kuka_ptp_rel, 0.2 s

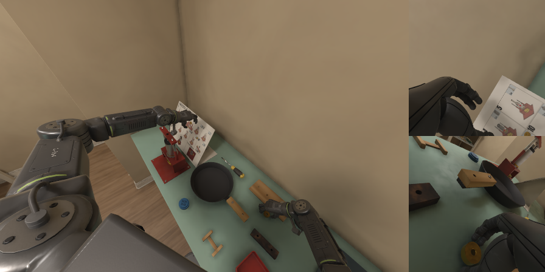R joints 22 18 -26 53 68 -63 -91, 466 -170 15, -1 0 -100, 13 99 0, 40, tips 12 13 104, 20 66 105, 5 66 105, -9 33 55, -18 33 50. L joints 69 67 -85 89 76 -18 -14, 624 341 326, 43 6 -90, -75 58 -32, 43, tips 12 -11 105, 20 -67 106, 5 -67 105, -8 -34 56, -18 -32 49. Torso joints 929. Base. Camera 129 35 802, 65 29 -70, 41 -91 0

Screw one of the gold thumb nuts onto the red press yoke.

R: PTP_REL {A1 0.03, A2 -0.02, A3 -0.01, A4 -0.06, A5 0.00, A6 0.00, A7 -0.02}
R: GRIP(36.8)
R: SET_thumb({thumb_x -0.1, thumb_y 3.2, thumb_z 0.0})
R: SET_index({index_x 0.0, index_y -3.1, index_z 0.0})
R: SET_middle({middle_x 0.0, middle_y -2.1, middle_z 0.0})
L: PTP_REL {A1 0.01, A2 -0.03, A3 -0.01, A4 -0.06, A5 0.09, A6 0.01, A7 -0.09}
L: GRIP(43.6)
